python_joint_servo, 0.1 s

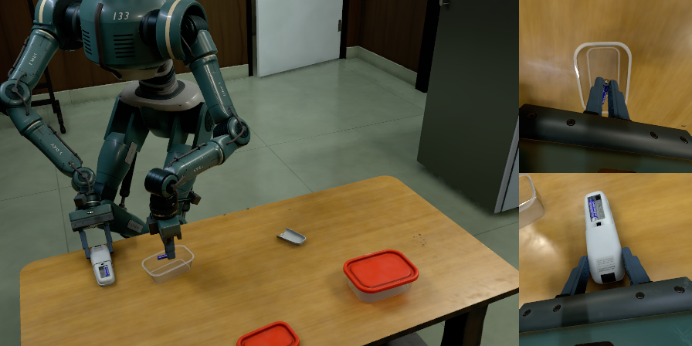R joints 62 -3 -127 67 3 -30 -82, 452 127 517, 50 50 -70, 71 -71 0, 49. L joints 14 32 -15 86 34 -93 -34, 431 343 562, 0 0 -100, 70 71 0, 9. Torso joints 248. Base. Camera 1299 964 1385, -80 -34 -50, -38 92 -2
right.servo_j([1.076, -0.051, -2.224, 1.171, 0.044, -0.529, -1.424])
right.gripper.move(0.049)
left.servo_j([0.252, 0.561, -0.268, 1.504, 0.601, -1.622, -0.590])
left.gripper.move(0.009)
torso.move(0.248)
base.move(0.000, 0.000, 0.000)

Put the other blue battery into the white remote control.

right.servo_j([1.076, -0.050, -2.224, 1.172, 0.043, -0.529, -1.423])
right.gripper.move(0.039)
left.servo_j([0.306, 0.578, -0.328, 1.542, 0.637, -1.677, -0.714])
left.gripper.move(0.007)
